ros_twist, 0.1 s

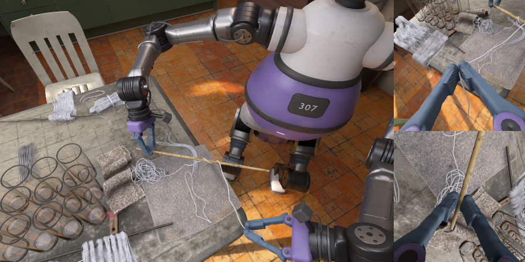R 425 -470 111, 35 25 -90, 94 -13 33, 5. L 609 -135 209, -3 -87 -48, -100 3 -1, 0. Camera 757 -228 725, -59 -15 -80, -27 96 2

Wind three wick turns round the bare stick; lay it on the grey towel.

right_twist: {linear: {x: 0.000, y: 0.000, z: 0.000}, angular: {x: 0.00, y: 0.00, z: 0.00}}
right_gripper: {position: 0.000}
left_twist: {linear: {x: 0.000, y: 0.000, z: 0.000}, angular: {x: 0.00, y: 0.00, z: 0.00}}
left_gripper: {position: 0.000}
